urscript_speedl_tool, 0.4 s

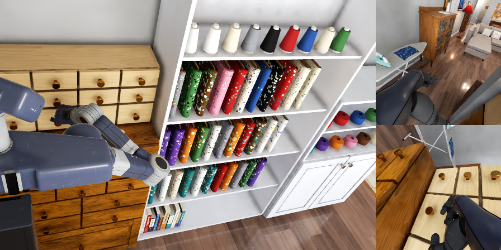R -263 1059 1043, 3 75 66, -100 6 -2, 28, tips 16 17 107, 16 77 108, 6 44 75, -10 40 66, -21 39 59. L -795 797 776, 34 73 60, 91 -9 -41, 96, tips 15 12 123, 21 -106 124, 4 -106 125, -13 -107 122, -28 -104 102. Camera 2270, 15 68 72, 98 -21 0

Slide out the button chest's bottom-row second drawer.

speedl(in_tool([0.028, 0.113, 0.111, -0.19, -0.30, -0.56]), a=5) # right
rq_move(180) # right
set_thumb([0.000, 0.000, 0.000]) # right
set_index([0.000, 0.000, 0.000]) # right
set_middle([0.000, 0.000, 0.000]) # right
set_ring([0.000, 0.000, 0.000]) # right
set_little([0.000, 0.000, 0.000]) # right
speedl(in_tool([0.000, 0.000, 0.000, 0.00, 0.00, 0.00]), a=5) # left
rq_move(0) # left
set_thumb([0.000, 0.000, 0.000]) # left
set_index([0.000, 0.000, 0.000]) # left
set_middle([0.000, 0.000, 0.000]) # left
set_ring([0.000, 0.000, 0.000]) # left
set_little([0.000, 0.000, 0.000]) # left
